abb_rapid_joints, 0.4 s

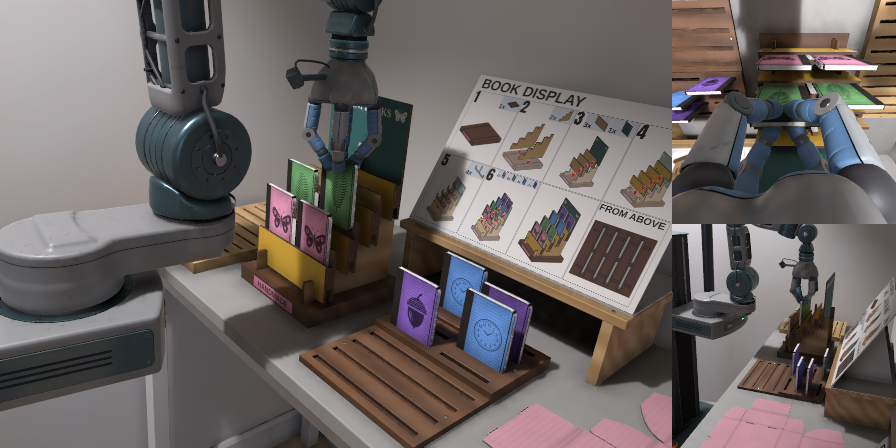R joints -4 -7 -14 121 0 72 -42, 481 64 253, 1 0 -100, 60 80 1, 12, tips 0 -15 156, 15 0 157, 0 15 157, -15 0 156. Torso joints 592. Base. Camera 2 -690 492, 50 79 -36, 86 -51 8
MoveAbsJ [-4.3,-7.3,-13.7,121.3,0.2,71.6,-41.7], vmax, fine, tool0;
g_MoveTo 11.7;
Set_thumb [0.0,-15.4,156.3];
Set_index [15.2,0.0,156.8];
Set_middle [0.0,15.4,156.9];
Set_ring [-15.2,0.0,156.4];
Set_torso [591.8];
Set_base [0.0,0.0,0.0];

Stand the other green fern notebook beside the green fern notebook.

MoveAbsJ [-4.4,-7.4,-13.2,123.0,0.1,69.3,-41.5], vmax, fine, tool0;
g_MoveTo 0.0;
Set_thumb [0.0,-5.5,151.6];
Set_index [-1.7,0.0,147.7];
Set_middle [0.0,-1.6,147.7];
Set_ring [0.5,0.0,147.4];
